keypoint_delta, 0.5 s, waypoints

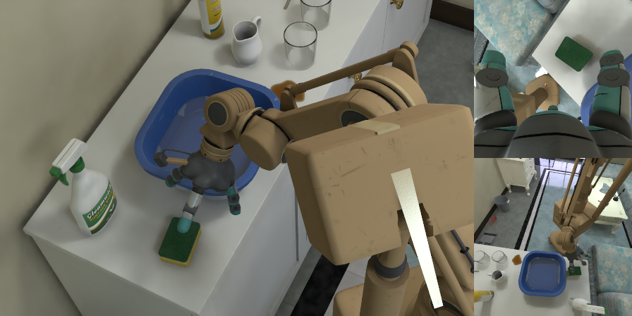R -178 1336 764, -36 84 -40, 23 50 83, 133, tips 0 -80 120, 70 40 120, -70 40 120. Camera 1509, -6 84 54, 100 8 0

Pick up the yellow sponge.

R416537496544525496560504503t500500500i500500500
